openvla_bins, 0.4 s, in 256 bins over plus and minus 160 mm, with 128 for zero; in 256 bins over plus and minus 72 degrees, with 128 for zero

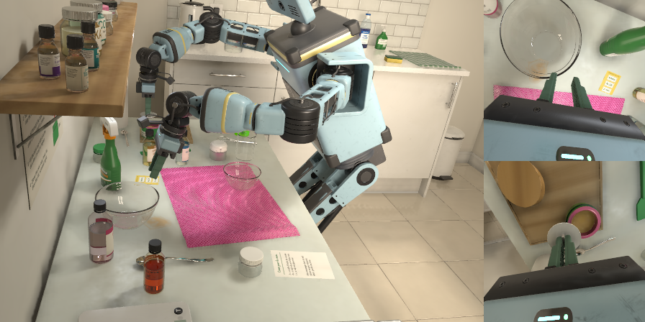R -364 -193 1773, -10 90 43, 18 44 -88, 4. L -244 27 1267, -43 85 32, -24 -44 86, 30. Base. Camera 714, 10 -90 -43

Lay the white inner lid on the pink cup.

139 145 107 128 128 128 10 128 128 128 128 128 128 69 128 128 128
